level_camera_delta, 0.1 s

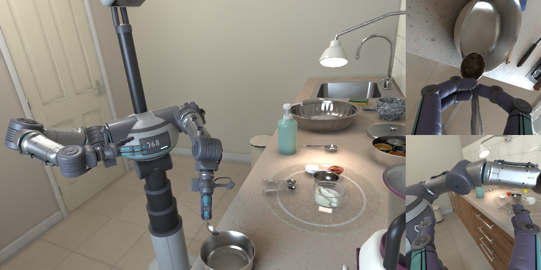R -217 277 703, 81 7 58, 58 4 -81, 83, tips 0 -50 96, 8 49 97, -8 49 97. L -42 423 530, -10 82 -56, 8 -56 -83, 1, tips 0 8 85, 8 -3 84, -8 -6 85. Camera 509, -4 36 93, 99 12 0

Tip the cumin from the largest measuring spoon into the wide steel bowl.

R500500500 L500500500500500500499t500497498i500500500m500503499
